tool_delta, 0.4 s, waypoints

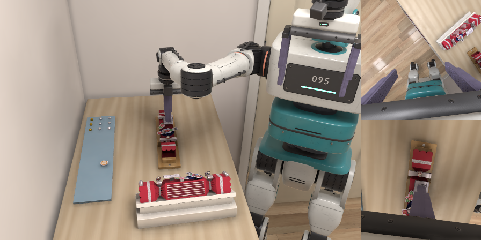R -50 769 1176, -1 100 0, 100 1 9, 0. L 305 397 748, 0 100 0, -91 0 42, 128. Base. Camera 856, 0 55 83, 100 0 0

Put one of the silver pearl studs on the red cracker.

R508460476500500475526 L500501500 B500500500
